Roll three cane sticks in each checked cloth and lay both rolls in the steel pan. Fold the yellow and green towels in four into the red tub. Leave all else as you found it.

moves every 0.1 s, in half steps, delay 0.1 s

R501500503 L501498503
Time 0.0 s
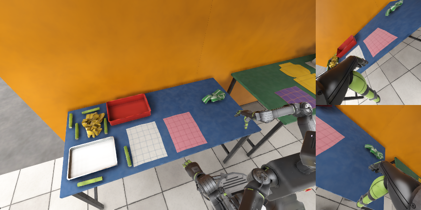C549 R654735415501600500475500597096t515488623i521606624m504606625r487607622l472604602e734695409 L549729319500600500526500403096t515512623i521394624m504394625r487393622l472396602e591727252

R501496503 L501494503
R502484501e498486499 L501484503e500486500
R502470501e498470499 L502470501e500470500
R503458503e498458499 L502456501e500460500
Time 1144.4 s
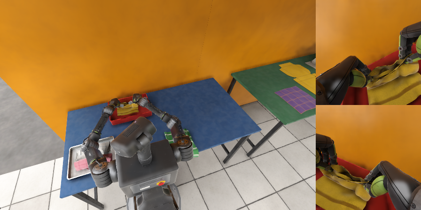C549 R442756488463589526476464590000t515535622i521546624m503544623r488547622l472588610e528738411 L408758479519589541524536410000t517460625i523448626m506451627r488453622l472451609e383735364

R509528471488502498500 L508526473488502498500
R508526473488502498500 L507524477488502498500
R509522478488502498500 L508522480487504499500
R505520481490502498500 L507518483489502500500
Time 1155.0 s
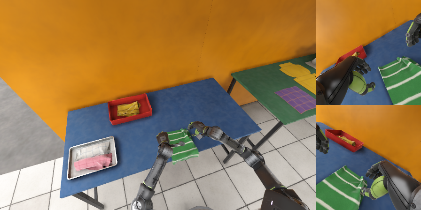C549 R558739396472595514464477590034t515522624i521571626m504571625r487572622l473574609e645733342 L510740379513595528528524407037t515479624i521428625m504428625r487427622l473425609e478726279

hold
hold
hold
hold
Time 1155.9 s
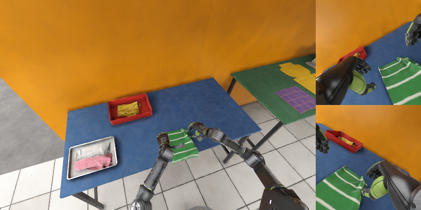C549 R560740392470593520466469589051t515514625i521580626m504580626r487581622l472583609e649736340 L512740376511593534528530409047t515484624i521422625m504422625r487422622l473420609e476728275

R524502454520502508500r500507500 L528500455522500504500
R521504457520504508500l500502500 L527502459521500506500l500499500
R520504459520504510500 L526504461521500506500
R520504459520502508500 L524504460521498506500
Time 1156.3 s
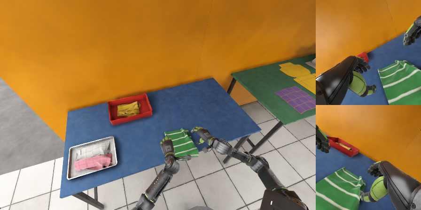C549 R565740383465587535470454584066t515506624i521587626m504587625r487587622l472590609e657744334 L518740367507587549526546415052t515487624i521420625m504420625r487419622l473417609e475735267

R520504459520502508500 L524502460522498504500
R520502460520502508500 L524502460522500504500e500524466
R520504460520502508500e531524471 L523504462521500506500e502524468
R519506462520502508500e529522469 L523504464521500506500e505526470
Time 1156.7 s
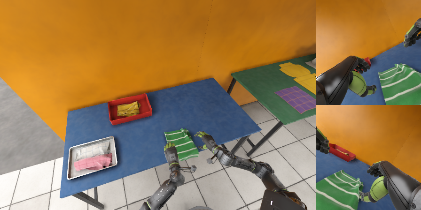C549 R569741375460578549474439575066t515506624i521587626m504587625r487587622l472590609e664750328 L523741359503577563525561424052t515487624i521420625m504420625r487419622l472417609e475741259

R519504462519502507500e528522468 L523504464519500505500
R516504463519500505500 L520502465519500505500
R516504463521500506500 L520502465521500506500
R516504463520500508500 L520504465521500506500
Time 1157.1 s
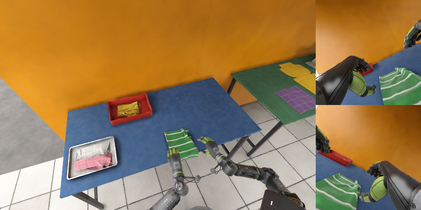C549 R572741367457567560478427565066t515506624i521587626m504587625r487587622l472590609e670755320 L527741352499567574521573435052t515487624i521420625m504420625r487419622l472417609e477747252

R518506466520500508500 L519504467521500506500
R517506468521500506500 L519502469520500508500
R515504467519500505500 L519504469519498507500
R515504467519500507500e523512464 L519504469519498505500e514520469
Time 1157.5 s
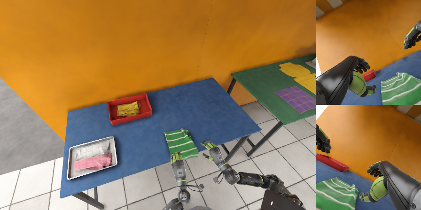C549 R576742360453555569482417553066t515506624i521587626m504587625r487587622l472590609e676759311 L531742346496555583517583447052t515487624i521420625m504420625r487419622l472417609e480753244

R515506467520500508500e523510464 L518504470521500506500e512516468
R514506469521500506500 L515504472521500506500e512516468
R513504473519500505500 L515506473519500505500
R508502484511500504500 L510502485511500504500
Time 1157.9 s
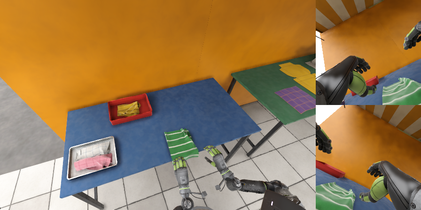C549 R578743355451543576486410542066t515506624i521587626m504587625r487587622l472590609e680761305 L534743340494543590514590458052t515487624i521420625m504420625r487419622l472417609e482756239

L504500495
hold
L500500500500500500500
R500498500
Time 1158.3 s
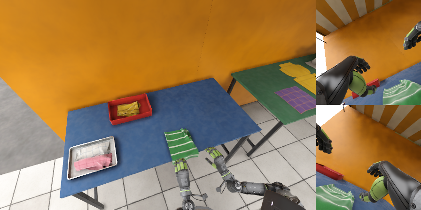C549 R579743353450540577487409539066t515506624i521587626m504587625r487587622l472590609e681761302 L535743339493540591513591461052t515487624i521420625m504420625r487419622l472417609e483757237

hold
L500498500
hold
L497498501
R499500502 L497500501
L499500502
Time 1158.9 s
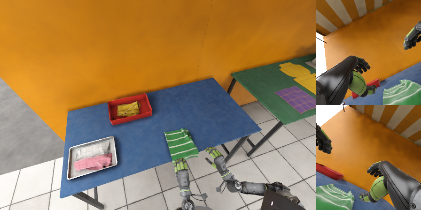C549 R579743353450540577487409539066t515506624i521587626m504587625r487587622l472590609e681761302 L535743339493540592513591461052t515487624i521420625m504420625r487419622l472417609e483757237

hold
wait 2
R500500500 L501500498
R500508500e497510501 L501508498e498508499
R501520498e498522499 L500520500e497520501
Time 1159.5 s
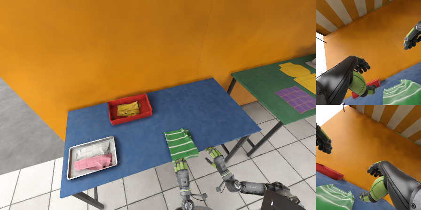C549 R578744354450540577487409539066t515506624i521587626m504587625r487587622l472590609e681762302 L535744339493540592513591461052t515487624i521420625m504420625r487419622l472417609e483757237

R501530498e500534500 L500530500e499532502
R500536500e499540502 L500536500e500540500
R500546500e500544500 L500544500e501544496
R500552500e500544496 L500550500e501544496
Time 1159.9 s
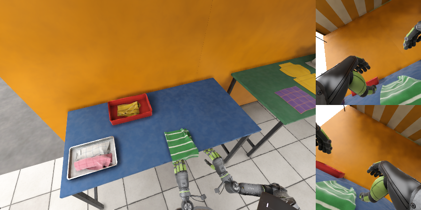C549 R578751354450540577487409539066t515506624i521587626m504587625r487587622l472590609e681768302 L534751340493540592513591461052t515487624i521420625m504420625r487419622l472417609e483763237

R500548500e500544496 L500548500e501542496
R500542500e500542500 L500544500e501542498
R500540500e500542500 L500540500e500542500
R500540500e500542500 L500540500e500542500
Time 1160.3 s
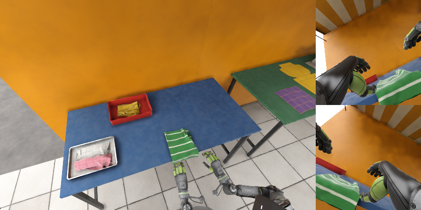C549 R578763354450540577487409539066t515506624i521587626m504587625r487587622l472590609e681779302 L534763340493540592513591461052t515487624i521420625m504420625r487419622l472417609e483775236

R500538500e499540502 L500538500e500540500
R500538500e500540500 L500540500e500540500
R502538501e500540500 L500538500e500540500
R500540500e500540500 L500540500e500540500
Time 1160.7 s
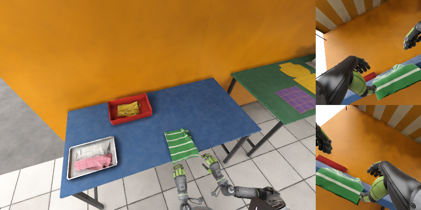C549 R578771354450540577487409539066t515506624i521587626m504587625r487587622l472590609e681786302 L534771340493540592513591461052t515487624i521420625m504420625r487419622l472417609e483782236

R500538500e499540502 L500536500e499540502
R500538500e499542502 L500538500e499540502
R500542500e500542500 L500542500e500542500
R500540500e500542500 L502542501e500542500
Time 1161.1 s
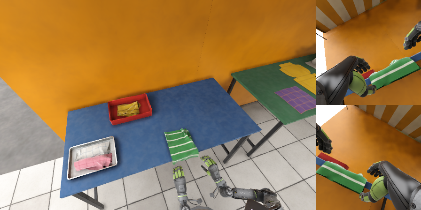C549 R578781353450540577487409539066t515506624i521587626m504587625r487587622l472590609e681797302 L534781339493540592513591461052t515487624i521420625m504420625r487419622l472417609e483793236

R500540500e500542500 L502540501e500542500
R502540501e500542500 L500538500e500542500
R502542501e500542500 L500542500e501542498
R500540500e500542500 L500542500e500542500
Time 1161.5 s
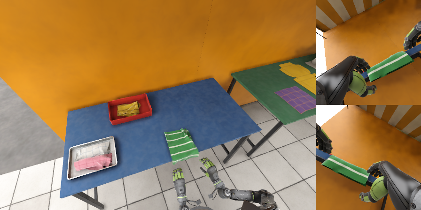C549 R579789353450540577487409539066t515506624i521587626m504587625r487587622l472590609e681804302 L535789339493540592513591461052t515487624i521420625m504420625r487419622l472417609e483800236

R499536502e497542503 L500536500e499540502
R499528502e498540506 L499528502e496538505
R500518500e498528506 L499518502e499528504
R500508500 L500508500e500512500
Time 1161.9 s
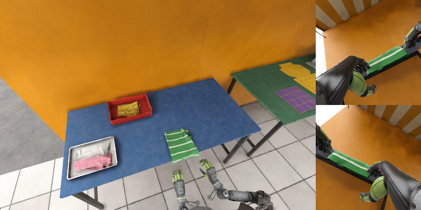C549 R579796354450540577487409539066t515506624i521587626m504587625r487587622l472590609e681813302 L534796340493540592513591461052t515487624i521420625m504420625r487419622l472417609e483809237

R500502500
hold
hold
hold
R500502500512502502500t500504500i500497500m500496500r500497500l500498500 L499502502509500504500
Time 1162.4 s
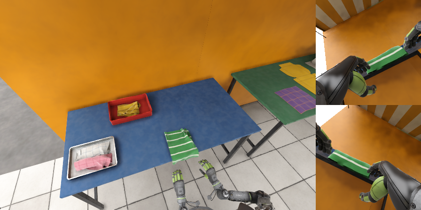C549 R579797353450540577487409539066t515506624i521587626m504587625r487587622l472590609e681815302 L534797339493540592513591461052t515487624i521420625m504420625r487419622l472417609e483810237

R500504500521502506500t501505500i500498500m500499500l500496500 L499504502521498506500
R499506502523502507500t501516499i500493500m500496500 L502506501525498508500
R499506502525502508500t500504500i500498500m500498500 L502506501525500508500
R499506502525500508500t500513499i500493500m500494500 L501506503523500507500
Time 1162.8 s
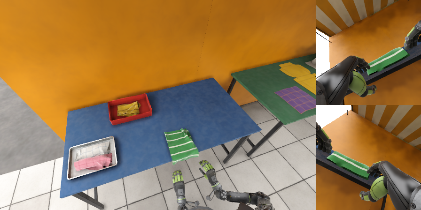C549 R579797354450528582491404527058t515512624i521584626m504585625r487585622l472586609e680816300 L534797340491528596509596473052t515487624i521420625m504420625r487419622l472417609e485812235

R499506504523500507500t500493500i500501500m501500500 L500506504523498507500
R499504504523502507500i500502500m500501500 L500506504522498509500
R499504504525502508500 L500508504524500509500
R498506506525500508500 L498508506525500508500
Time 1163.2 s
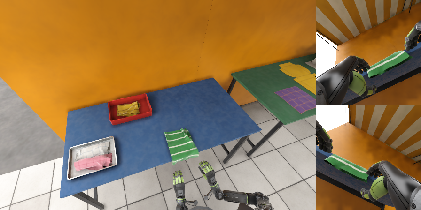C549 R578797354450507586497400507055t515512624i521582626m504583625r487585622l472586609e678817301 L535798340489507599502600493053t515487624i521420625m504420625r487419622l472417609e487814237

R499508508525498508500 L497508507525500508500
R499508508526498510500 L497510507525500508500
R496508509526500510500 L496510509527500508500
R496508511527500508500 L498508512527502508500
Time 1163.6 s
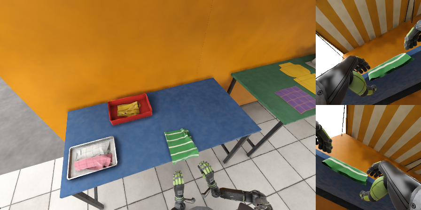C549 R578798355449490585503401490058t515510624i521583626m504583625r487585622l472586609e676817303 L534799341490490599497599510053t515487624i521420625m504420625r487419622l472417609e489815241

R498508512525498508500 L498510512524502509500
R498506512525498508500 L496508511524500509500
R498504512525500508500 L496506511525500508500
R496504511523500507500 L497504514523502507500
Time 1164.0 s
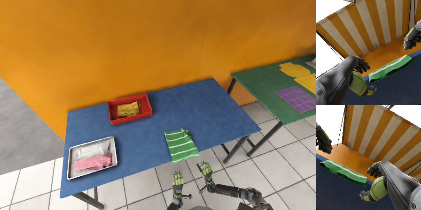C549 R577799358450470581509405470058t515510624i521583626m504583625r487585622l472586609e669818307 L533800343492470595490595530053t515487624i521420625m504420625r487419622l472417609e492816248

R496502511521500506500 L497502514520500508500
R498500512519500507500 L496502511519500507500
R498502512519500507500 L496502511519500505500
R497502514519500505500 L497502514519500505500
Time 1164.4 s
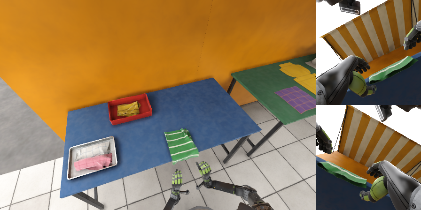C549 R577799360452454574515412455058t515510624i521583626m504583625r487585622l472586609e663818311 L533800346495454589485588545053t515487624i521420625m504420625r487419622l472417609e495817255

R495500513519500505500 L497502514521500506500
R495500513519500507500 L495500513520500508500
R495498513520500508500 L495500513519500507500
R495498513521500506500 L496500516519498505500
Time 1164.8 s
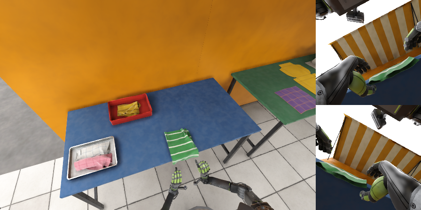C549 R576799363454439565520422441058t515510624i521583626m504583625r487585622l472586609e652817316 L532800349498439579480578560053t515487624i521420625m504420625r487419622l472417609e501816266

R498498512517500505500 L497500514517500505500
R499498508509500504500 L497500507511500504500
hold
hold
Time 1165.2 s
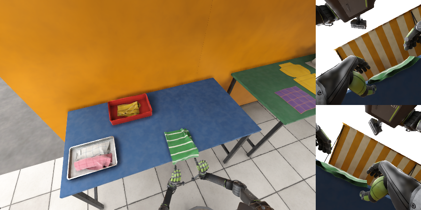C549 R575799365456431558522429433058t515510624i521583626m504583625r487585622l472586609e647816319 L531801351500431572478570567053t515487624i521420625m504420625r487419622l472417609e505815271

R501498498500502500500
hold
hold
L500498500
